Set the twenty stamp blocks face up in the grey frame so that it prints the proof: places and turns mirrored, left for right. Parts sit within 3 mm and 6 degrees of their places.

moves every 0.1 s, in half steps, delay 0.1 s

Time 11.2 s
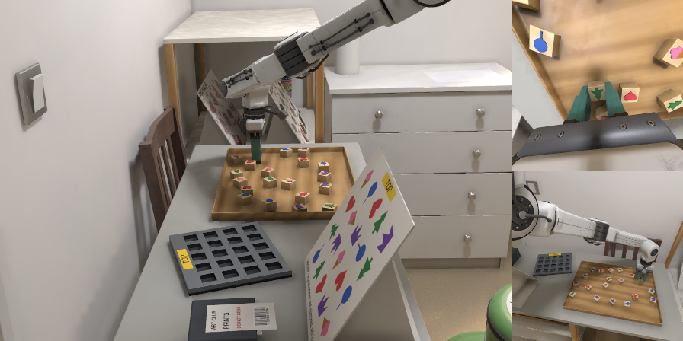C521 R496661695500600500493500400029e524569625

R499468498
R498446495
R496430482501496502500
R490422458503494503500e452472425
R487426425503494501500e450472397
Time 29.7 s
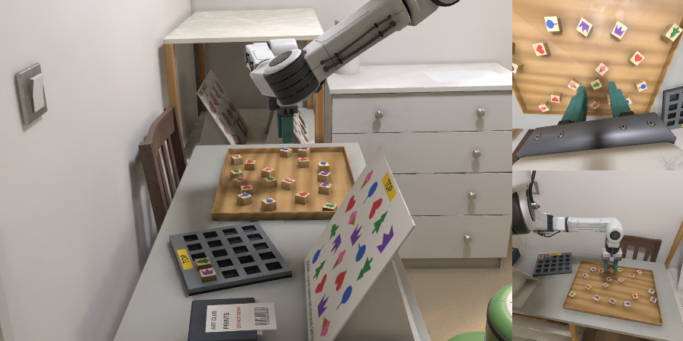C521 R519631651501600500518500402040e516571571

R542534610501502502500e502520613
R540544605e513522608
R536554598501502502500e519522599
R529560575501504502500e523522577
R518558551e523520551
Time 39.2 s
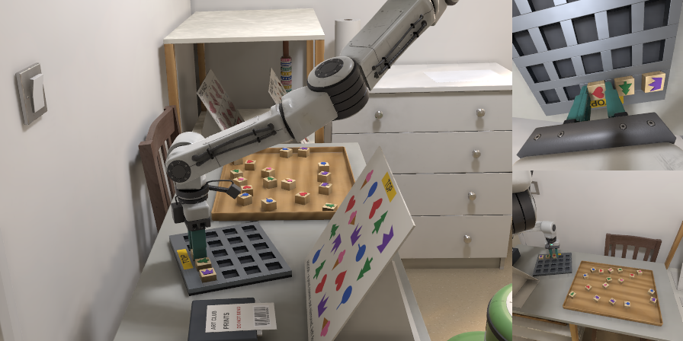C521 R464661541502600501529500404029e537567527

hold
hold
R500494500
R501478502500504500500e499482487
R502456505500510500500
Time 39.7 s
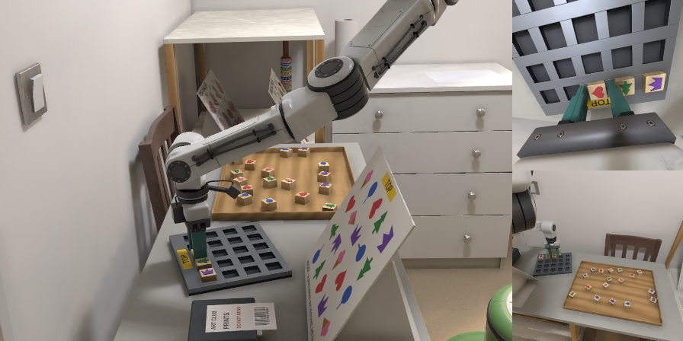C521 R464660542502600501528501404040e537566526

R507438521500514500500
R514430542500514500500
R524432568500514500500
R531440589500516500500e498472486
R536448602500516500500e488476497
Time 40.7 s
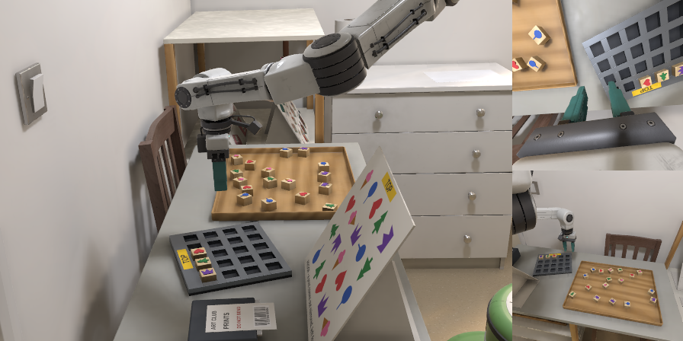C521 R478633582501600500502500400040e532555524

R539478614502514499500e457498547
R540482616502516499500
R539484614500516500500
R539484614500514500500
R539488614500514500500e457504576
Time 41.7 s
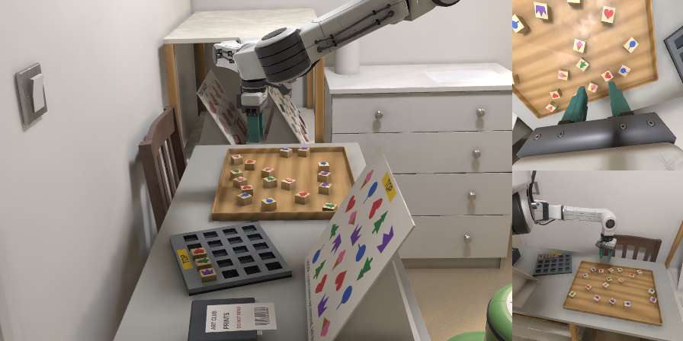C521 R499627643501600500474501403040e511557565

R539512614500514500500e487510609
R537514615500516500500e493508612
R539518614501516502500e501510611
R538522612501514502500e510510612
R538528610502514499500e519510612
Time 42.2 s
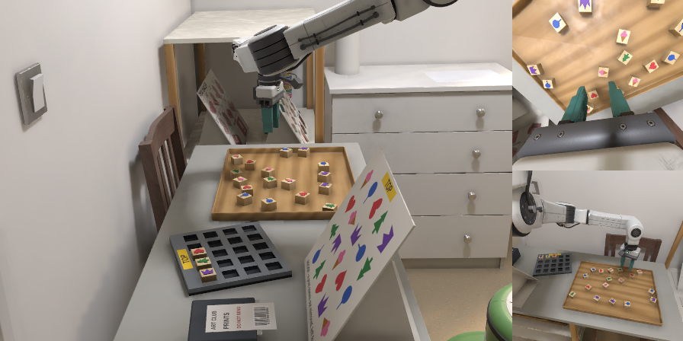C521 R510631673501600500461500408040e510560595

R537534608502516499500e527510611
R536544607501516502500e538514610
R533554599501514502500e546518604
R526560574501514502500e544518581
R517558547503514501500
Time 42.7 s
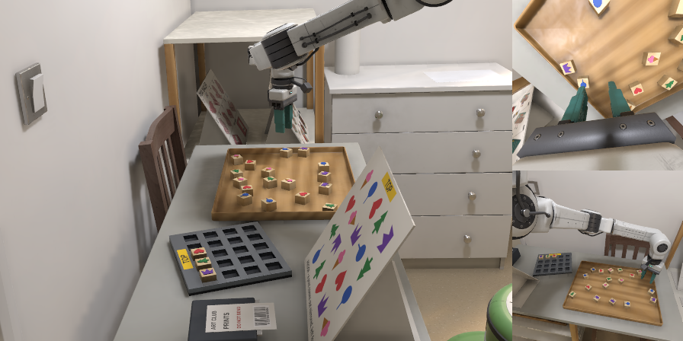C521 R519643701501600499449500414040e520564623

R507546525503512501500
R501532513501508502500
R502516504
R500504500
hold
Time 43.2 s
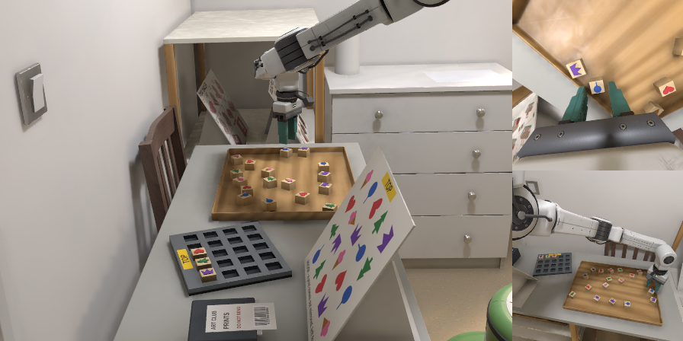C521 R521652706500600500443500418040e525566628

hold
R500500500
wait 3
R502516499
R502532499
R502538499
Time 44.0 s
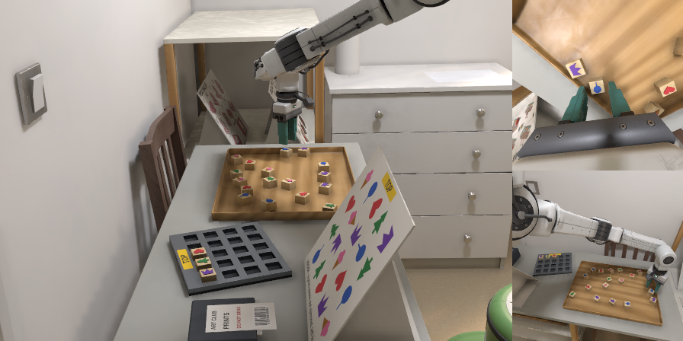C521 R521654706500600500443500418040e526568629

R500534500
R500524500
R502514499502500499500
R502506499
R500502500
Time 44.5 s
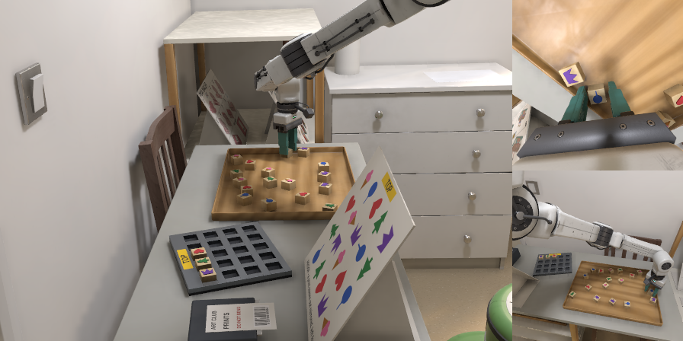C521 R521661706500600500443500418040e528571629

hold
hold
R500498500500500500460
hold
hold
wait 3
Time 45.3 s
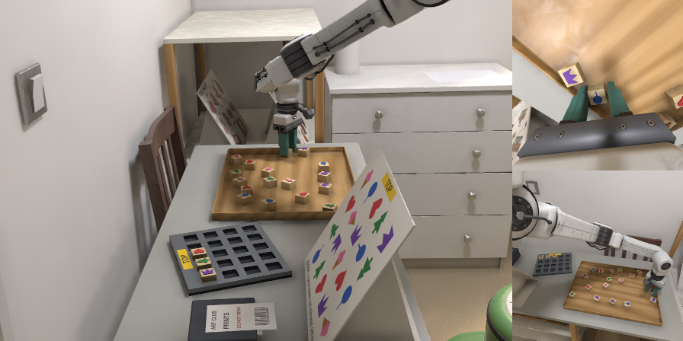C521 R521661706500600501443501418030e529571630

hold
hold
R500496500
R502478499
R499456498
R495436489501494502500e465470474
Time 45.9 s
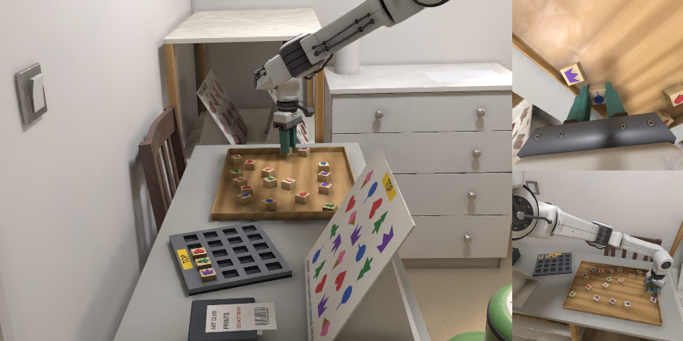C521 R521657706500600501443501418029e526569628

R488422473501486502500e455464457
R479422442501484502500e446470428
R467432416501484502500e446478403
R461444397501482502500e453482388
R461454391501482502500e464484383
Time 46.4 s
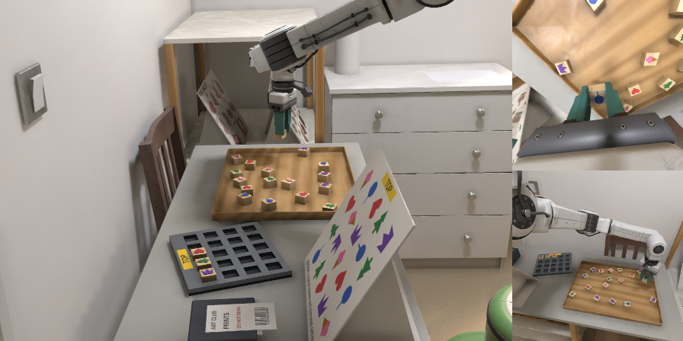C521 R515638689497600502455501411029e513562607

R458464385501484502500e474488382
R455472384501484502500e484490380
R455476384501482502500e493488381
R455480384501482502500e503488383
R455482384501484502500e510488384
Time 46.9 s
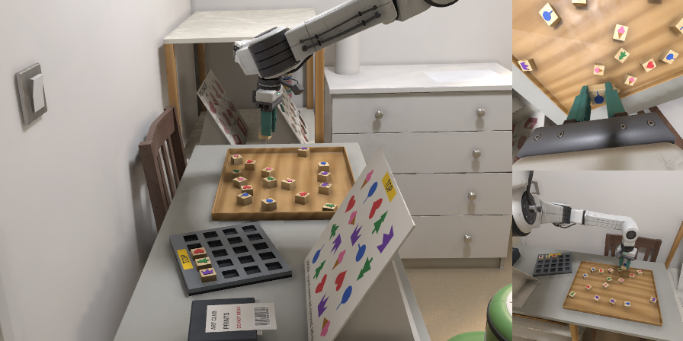C521 R503631658494600503469501405029e509559575

R455486384503484501500e518488387
R458488385503484503500e526488390
R455490384502484504500e534488393
R457494383501484502500e540490402
R455498384503482501500e544490406
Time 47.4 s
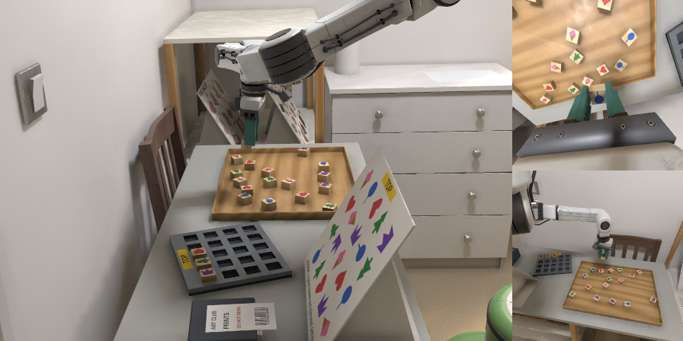C521 R491628627492600505484503401029e517556546

R455502384503482503500e549492413
R455506384503484503500e552494420
R455510384503484503500e553496431
R457514383503484501500e552500440
R457520383503482501500e549502448
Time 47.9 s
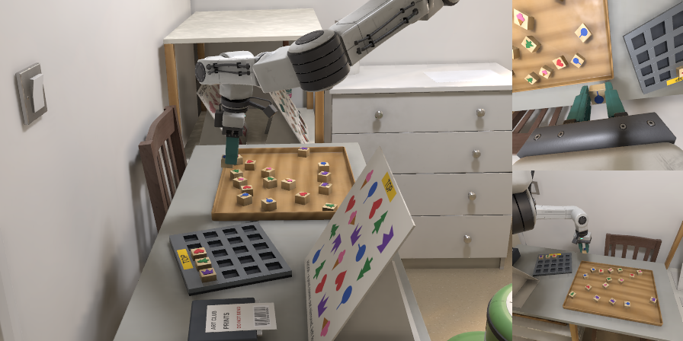C521 R479630596489599507499507400029e531554525

R456524386503482503500e547506457
R457528388502484504500e544510465
R458534390503484503500e537514475
R459544393503484503500
R463554401503484503500
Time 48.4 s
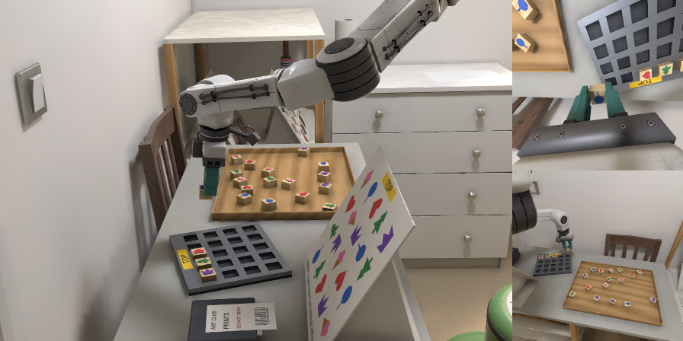C521 R467639566486599508515510402029e541558517

R471560425503484503500
R480558450503484503500
R489546474501486502500
R495530489501490502500e500512509
R499516498
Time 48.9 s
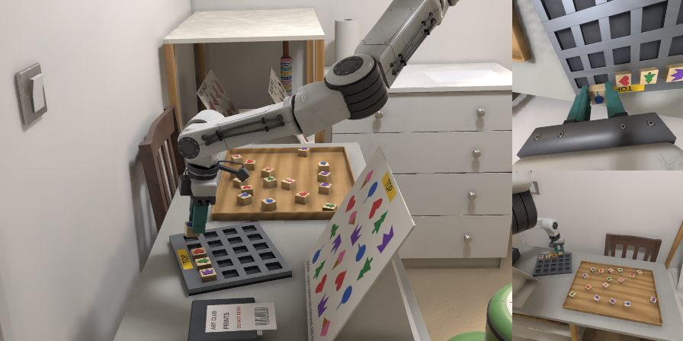C521 R463652554484598509527513405029e544566519

hold
hold
hold
hold
R503514501501500497500
R503526501503502497500
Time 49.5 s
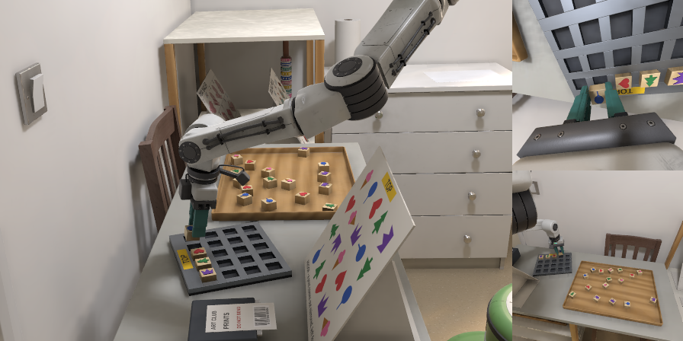C521 R462653553483598509527513405029e544566520

R503526501
R503518501
R502510499
R504504498
R505500498498500496500
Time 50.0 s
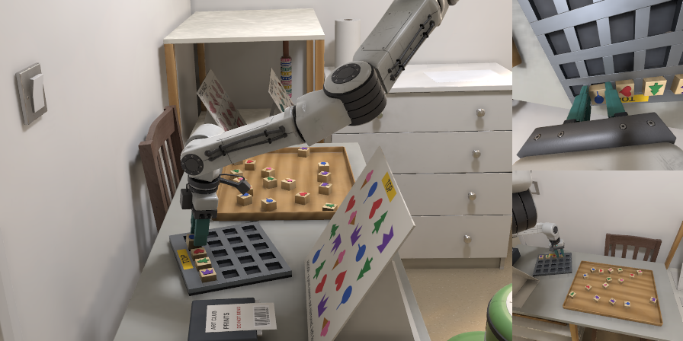C521 R463658553485598510527514405029e544569522

R505502498497500493500
R502502499493500488500
R500504500490500483500
R499506503489500481500
R499508503490500483500
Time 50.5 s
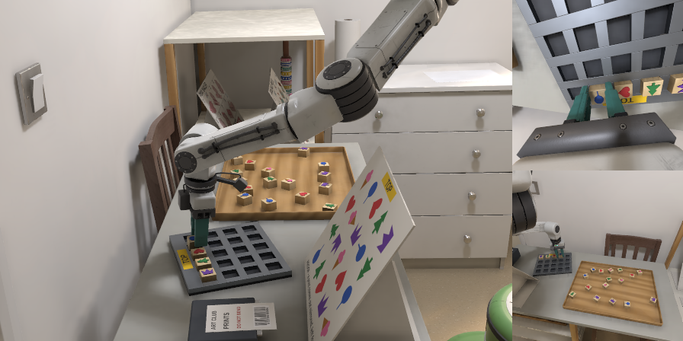C521 R463659553495600505528506404029e537567527

R499508503493500490500
R499508503
hold
hold
hold
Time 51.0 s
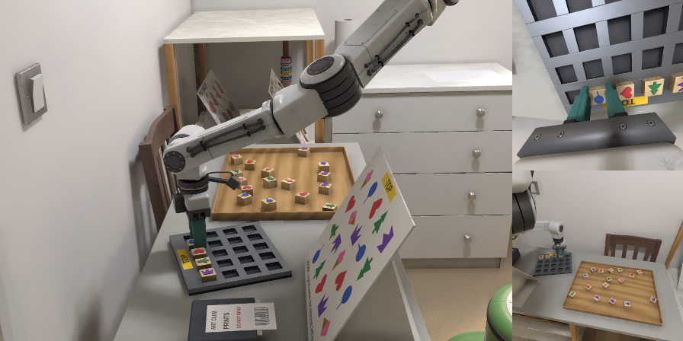C521 R463661553501600500528500404029e534567530

hold
R498500501500500500511
hold
hold
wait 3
R502488499500498500500
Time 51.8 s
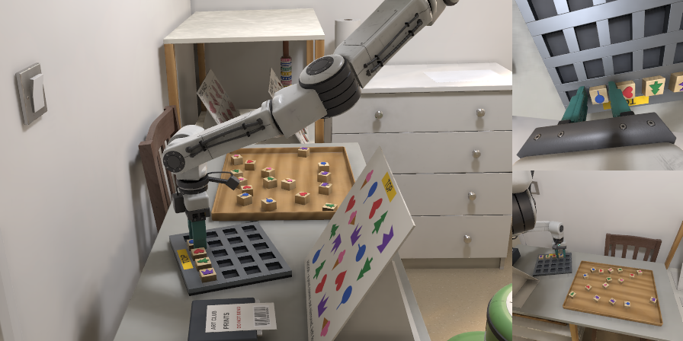C521 R463661554501600500528500404040e533567530

R503468501500494500500
R501444508500490500500e500468476
R503428523500488500500e498460475
R511420545500488500500e497460477
R518422575500490500500e491466489
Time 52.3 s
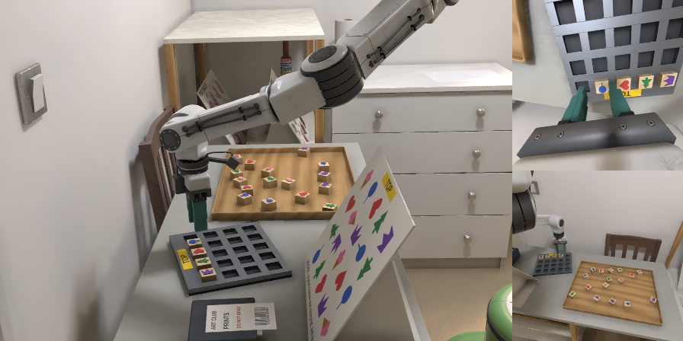C521 R464646559501600500536500407040e534559525

R521434598500490500500e480474504
R524448610499490498500e473482518
R527462615499488498500e468492532
R526472619502488499500e465498540
R527480621502490499500e463502549
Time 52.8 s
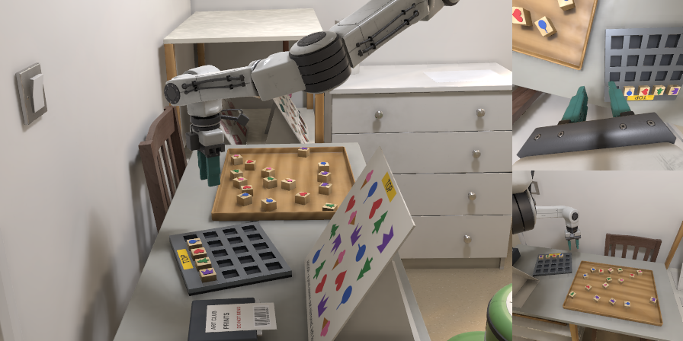C521 R471633588501600500546500411040e527555530

R530486622500490500500e461506556
R528492623500488500500e461510565
R528500623500488500500e462514573
R527510621500490500500e466518581
R528524619500490500500e471522587
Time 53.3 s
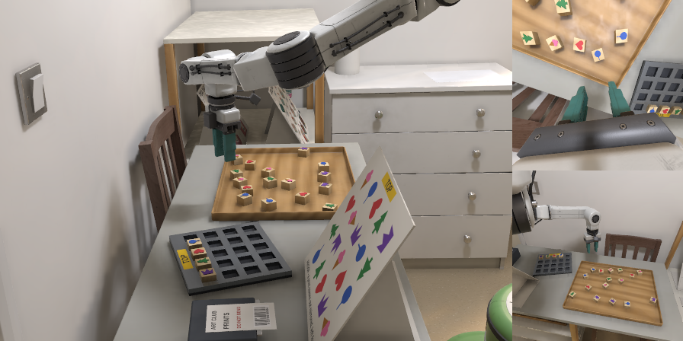C521 R478632620501600500554500416040e516558549

R527538615501488502500e479528590
R524552610501488502500e487534593
R520560590500490500500e495536583
R514564562500490500500e504534564
R509556535501490502500e509528540
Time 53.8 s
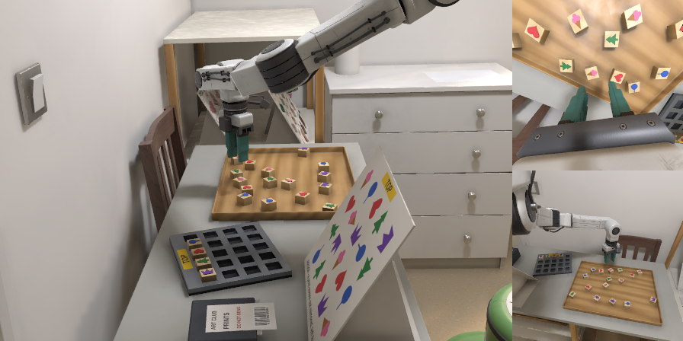C521 R484646646501600500563499422040e514566571

R505542515501492502500e509520520
R502524504
R502510499500498500500
R500500500
hold
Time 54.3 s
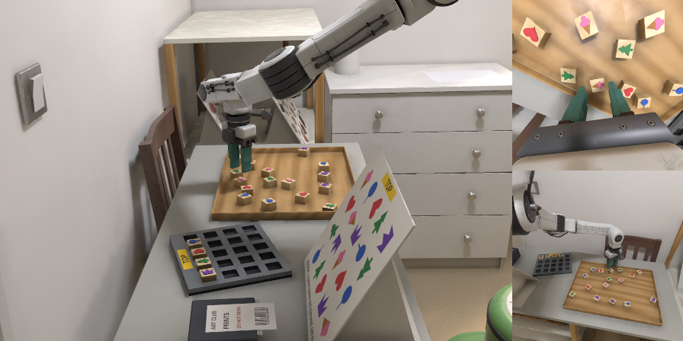C521 R485652648500600500566500425040e515569575

hold
hold
R497516497
R496534495
R497540497
R499534498
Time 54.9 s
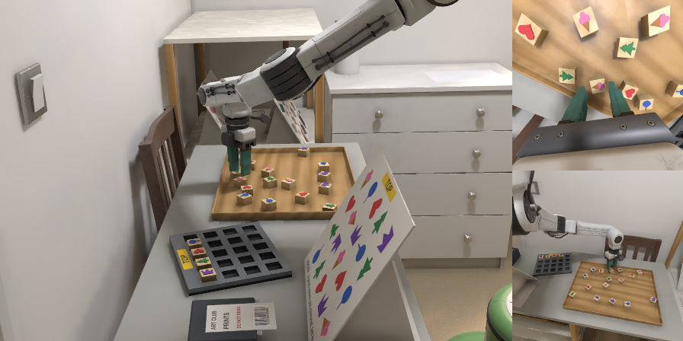C521 R484657647500600500566500425040e516572576

R500524500
R501514502
hold
hold
hold
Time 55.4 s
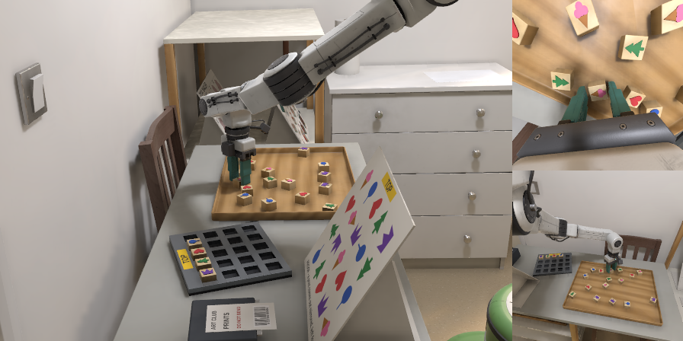C521 R484662647500600500566500425040e517574577

R500500500503500501460
hold
R502500499500500500500
hold
hold
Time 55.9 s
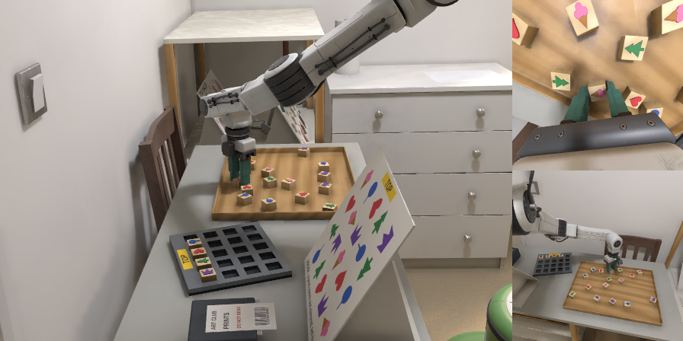C521 R484662647500600500566500425030e517574577

hold
hold
hold
R500488500
R500466500e489482490
R498442495500506500500e484470479
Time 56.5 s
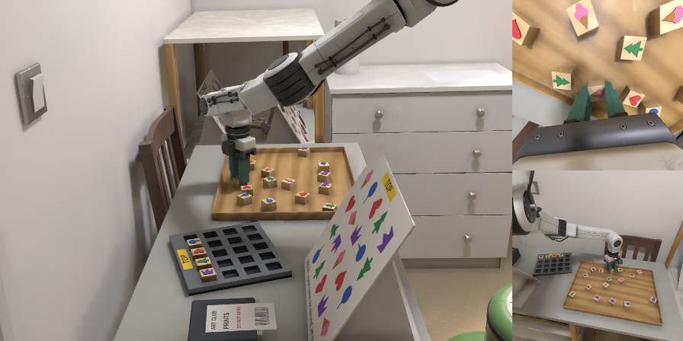C521 R484659647500600501566501425029e516572576

R495424485501518502500e481462467
R491418469501532502500e485456450
R484422448502544504500e489454435
R477432429502554504500e497454425
R475444419500558504500e505456421
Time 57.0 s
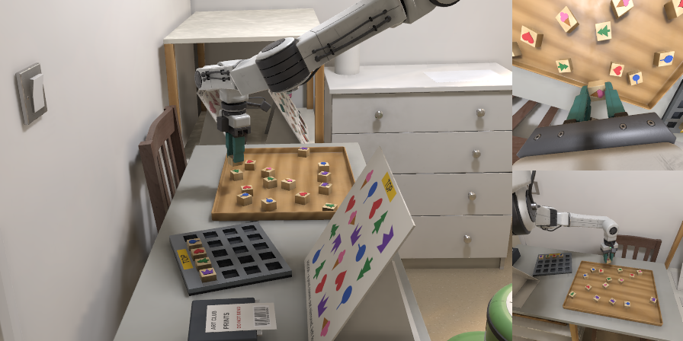C521 R481639637497600502538503408029e513561561

R475454413499558507500e511458421
R472464407499560507500e517462420
R469474404499560507500e522466425
R469482404499560507500e526470430
R471490404499560507500
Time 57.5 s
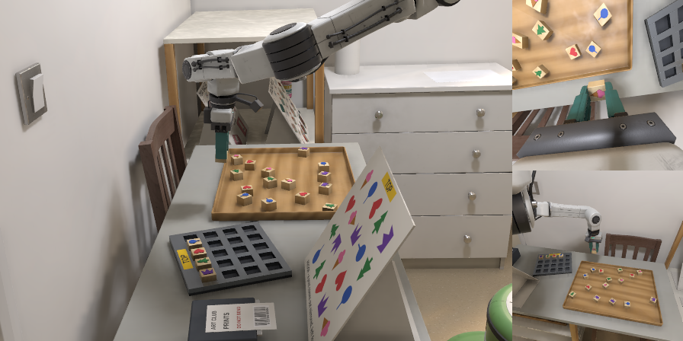C521 R473630612492600505484503401029e518551540

R470498402497558508500
R468508403495558509500
R471514404495560509500e532488453
R471524404495560509500
R470530406495560509500
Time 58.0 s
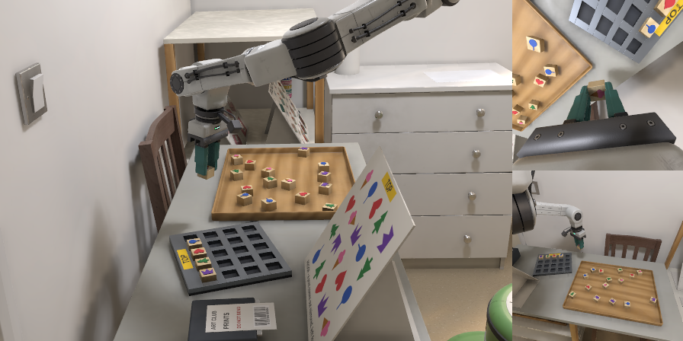C521 R465633586488599507435497424029e527549526

R472542412495558509500
R474552417494558511500
R478560431494552511500e521528493
R484564448495542509500e512530503
R490556467496528506500
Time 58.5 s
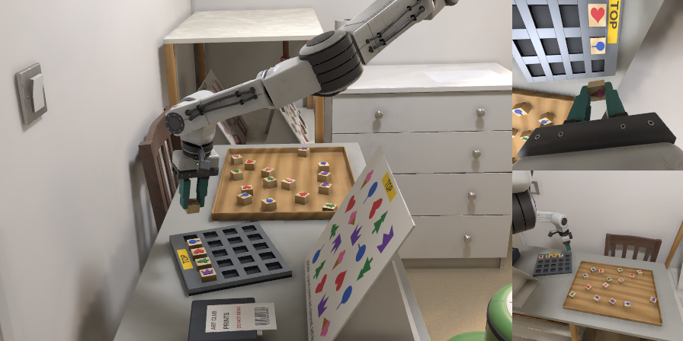C521 R458647566484598509408488463029e533556523

R495540485497518503500
R500522496
R500508500
hold
hold
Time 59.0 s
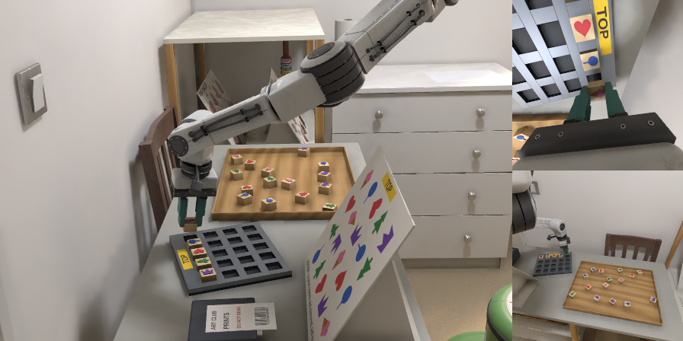C521 R457653564483598509405486471029e534559525

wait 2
R500514500
R501526497502502499500
R501526497
R499516498501500502500
R502510499
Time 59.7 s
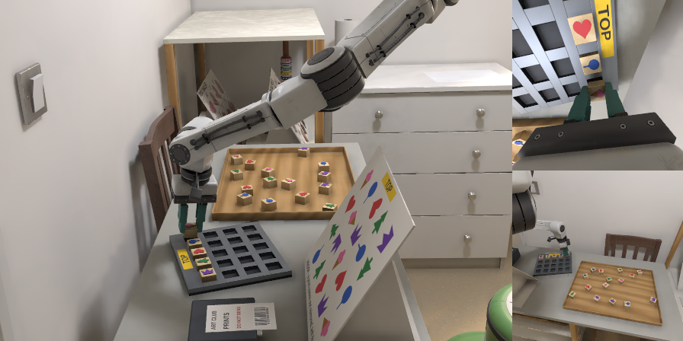C521 R457657563483598511405487471029e534563526

R505504498
R505502498498500496500
R505502498497500493500
R502502499493500488500
R502504499490500483500
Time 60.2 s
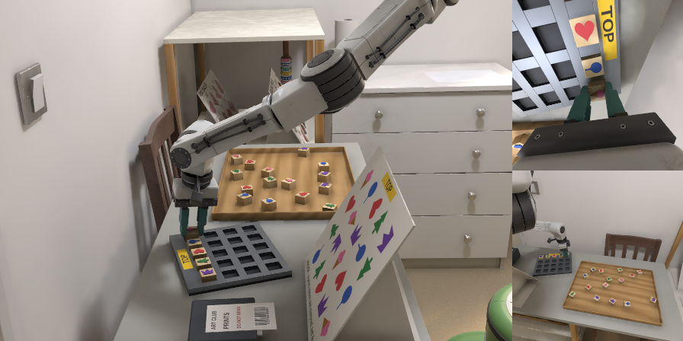C521 R458659563486599509405489471029e533563528

R500506500488500479500
R498508501489500481500
R498510501
R498508501
R500504500500500500500
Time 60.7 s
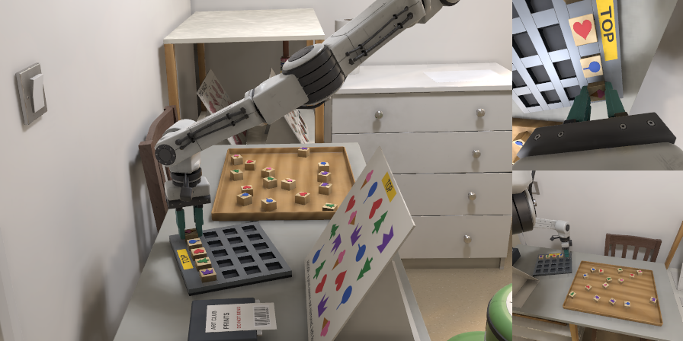C521 R458661563499600501404500472029e526563537

hold
hold
R500500500500500500511
hold
hold
hold
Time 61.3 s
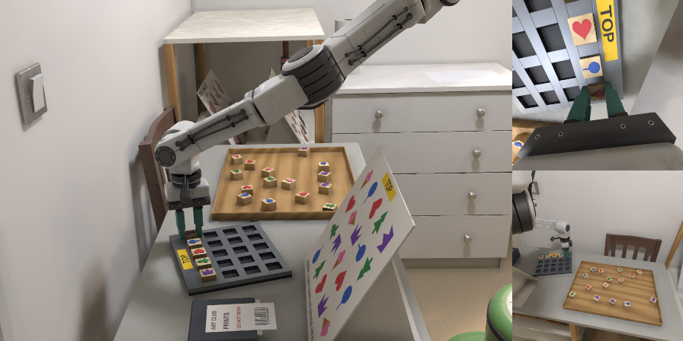C521 R458661563500600501404500472033e526563537

hold
hold
R500488500
R500468500500498500500e497476484
R502444510e496462476
